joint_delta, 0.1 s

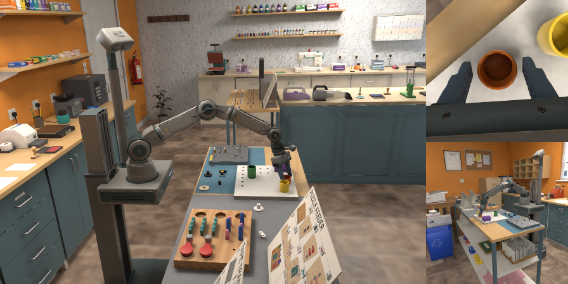R joints -20 62 -25 60 10 47 40, 784 55 56, 28 -20 -94, -58 -81 0, 60. Torso joints 532. Base. Camera 593 -1512 814, -10 94 -34, 99 9 -4

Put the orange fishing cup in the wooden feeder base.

R499500498501500501505478 B500500500
